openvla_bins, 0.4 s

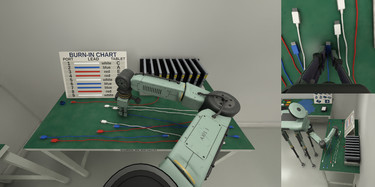R -98 108 657, -13 70 70, 21 -67 71, 15. Base. Head 0 43. Camera 1351, 0 -73 -69

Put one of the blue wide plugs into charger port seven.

150 104 104 128 133 134 0 128 128 128 128 128
